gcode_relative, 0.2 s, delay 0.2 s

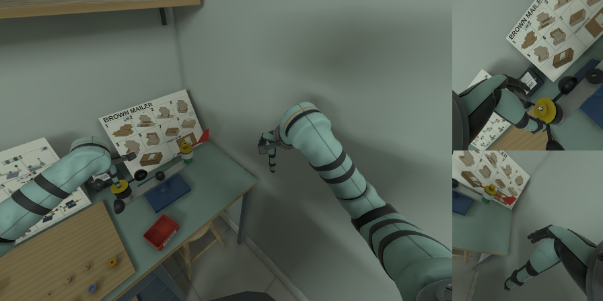R 453 -216 302, -1 0 -100, 100 -2 -1, 81, tips 13 -10 103, 18 89 104, 3 90 105. L 545 264 207, -1 0 -100, -86 -51 1, 66, tips 12 0 104, 20 -79 106, 6 -79 105. Base. Camera 102 -18 685, 71 -15 -68, -20 -98 1

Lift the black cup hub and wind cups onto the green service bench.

T1 G91 G1 X-0.4 Y0.3 Z0.2
T2 G91 G1 X0.0 Y0.0 Z0.0 A0.0 B0.0 C0.0 S65.8
